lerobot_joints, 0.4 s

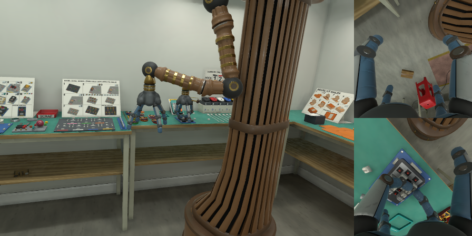R joints 8 10 -42 85 7 -92 -36, 535 4 813, 0 0 -100, 34 94 0, 9, tips 0 -14 164, 126 0 172, 0 14 164, -134 0 168. L joints 11 -25 41 124 17 -104 45, 199 538 915, 0 0 -100, 0 -100 0, 195, tips 0 110 179, 110 0 179, 0 -110 179, -110 0 179. Torso joints 580. Base. Camera -855 1211 1276, 75 -62 -25, -62 -78 7
{"right_j1.pos": 8.0, "right_j2.pos": 9.7, "right_j3.pos": -42.4, "right_j4.pos": 85.0, "right_j5.pos": 6.7, "right_j6.pos": -91.8, "right_j7.pos": -35.6, "right_grip.pos": 5, "right_thumb_x.pos": 0.0, "right_thumb_y.pos": -14.3, "right_thumb_z.pos": 163.5, "right_index_x.pos": 126.1, "right_index_y.pos": 0.0, "right_index_z.pos": 171.6, "right_middle_x.pos": -0.3, "right_middle_y.pos": 14.4, "right_middle_z.pos": 163.9, "right_ring_x.pos": -134.0, "right_ring_y.pos": 0.0, "right_ring_z.pos": 167.6, "left_j1.pos": 10.9, "left_j2.pos": -25.0, "left_j3.pos": 41.1, "left_j4.pos": 123.6, "left_j5.pos": 16.6, "left_j6.pos": -103.6, "left_j7.pos": 44.8, "left_grip.pos": 100, "left_thumb_x.pos": 0.0, "left_thumb_y.pos": 109.8, "left_thumb_z.pos": 178.8, "left_index_x.pos": 109.8, "left_index_y.pos": 0.0, "left_index_z.pos": 178.8, "left_middle_x.pos": 0.0, "left_middle_y.pos": -109.8, "left_middle_z.pos": 178.8, "left_ring_x.pos": -109.8, "left_ring_y.pos": 0.0, "left_ring_z.pos": 178.8, "t1.pos": 580.4, "forward.pos": 0.0, "left.pos": 0.0, "turn_left.pos": 0.0}

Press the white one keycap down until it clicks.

{"right_j1.pos": 7.9, "right_j2.pos": 10.1, "right_j3.pos": -42.9, "right_j4.pos": 85.7, "right_j5.pos": 4.7, "right_j6.pos": -96.3, "right_j7.pos": -35.2, "right_grip.pos": 15, "right_thumb_x.pos": 0.0, "right_thumb_y.pos": -25.3, "right_thumb_z.pos": 162.5, "right_index_x.pos": 139.1, "right_index_y.pos": 0.0, "right_index_z.pos": 162.6, "right_middle_x.pos": -0.3, "right_middle_y.pos": 24.9, "right_middle_z.pos": 162.8, "right_ring_x.pos": -141.0, "right_ring_y.pos": 0.0, "right_ring_z.pos": 162.6, "left_j1.pos": 10.9, "left_j2.pos": -25.0, "left_j3.pos": 41.1, "left_j4.pos": 123.6, "left_j5.pos": 16.6, "left_j6.pos": -103.6, "left_j7.pos": 44.8, "left_grip.pos": 100, "left_thumb_x.pos": 0.0, "left_thumb_y.pos": 109.8, "left_thumb_z.pos": 178.8, "left_index_x.pos": 109.9, "left_index_y.pos": 0.0, "left_index_z.pos": 178.8, "left_middle_x.pos": 0.0, "left_middle_y.pos": -109.9, "left_middle_z.pos": 178.8, "left_ring_x.pos": -109.8, "left_ring_y.pos": 0.0, "left_ring_z.pos": 178.8, "t1.pos": 580.4, "forward.pos": -0.1, "left.pos": 0.0, "turn_left.pos": 0.0}
